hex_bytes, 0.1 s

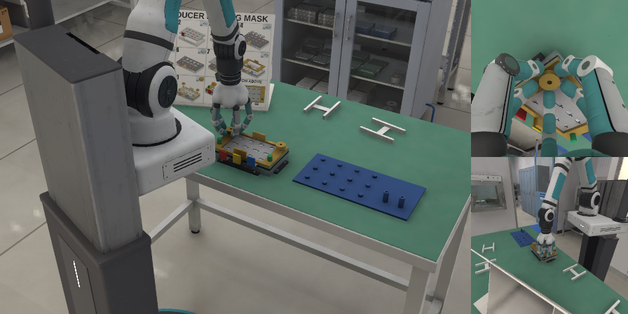R -21 864 1435, 0 100 0, 82 0 -57, 32, tips 0 -25 146, 22 -7 146, 13 19 146, -14 19 146, -23 -7 146. Base. Camera 919, 0 56 83, 100 1 0

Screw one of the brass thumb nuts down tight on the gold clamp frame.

7FB8008008007FF572CB6800800800800800800800800800800800800800800800800800800
